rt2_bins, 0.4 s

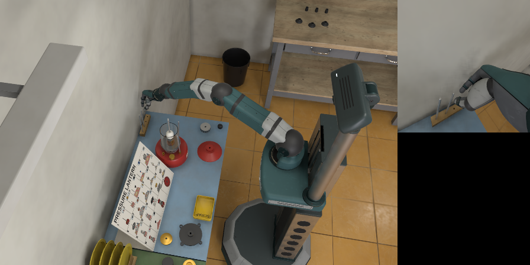R 782 -306 189, 31 24 -92, 61 -80 0, 6, tips 15 32 124, 16 62 126, 6 44 74. Base. Camera 280 920 1763, 10 -57 -81, -99 -16 0

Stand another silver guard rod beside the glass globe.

0 140 132 118 128 128 130 239 128 128 128 128 128 128 128 128 128 128 128 128
